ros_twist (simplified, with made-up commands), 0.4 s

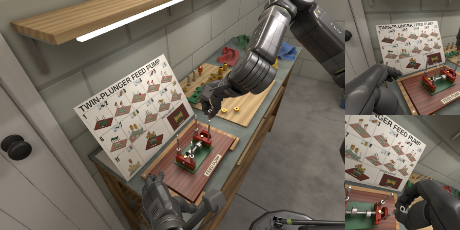R 477 -119 199, 5 -5 -100, 68 -73 8, 4, tips 14 36 124, 24 54 125, 6 57 125, -11 43 56, -22 42 51. L 519 139 152, -13 -60 -79, -89 43 -18, 96, tips 15 12 123, 21 -106 124, 4 -106 125, -13 -107 122, -28 -104 102. Base. Camera 426 362 610, 26 -71 -65, -96 -28 -8

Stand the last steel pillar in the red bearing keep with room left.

right_twist: {linear: {x: 0.002, y: -0.003, z: -0.030}, angular: {x: 0.06, y: 0.02, z: 0.00}}
right_gripper: {position: 0.000}
right_thumb: {thumb_x: 0.000, thumb_y: 0.000, thumb_z: 0.000}
right_index: {index_x: 0.000, index_y: 0.000, index_z: 0.000}
right_middle: {middle_x: 0.000, middle_y: 0.000, middle_z: 0.000}
right_ring: {ring_x: 0.000, ring_y: 0.000, ring_z: 0.000}
right_little: {little_x: 0.000, little_y: 0.000, little_z: 0.000}
left_twist: {linear: {x: 0.000, y: 0.000, z: 0.000}, angular: {x: 0.00, y: 0.00, z: 0.00}}
left_gripper: {position: 0.096}
left_thumb: {thumb_x: 0.000, thumb_y: 0.000, thumb_z: 0.000}
left_index: {index_x: 0.000, index_y: 0.000, index_z: 0.000}
left_middle: {middle_x: 0.000, middle_y: 0.000, middle_z: 0.000}
left_ring: {ring_x: 0.000, ring_y: 0.000, ring_z: 0.000}
left_little: {little_x: 0.000, little_y: 0.000, little_z: 0.000}
cmd_vel: {linear: {x: 0.000, y: 0.000}, angular: {z: 0.000}}
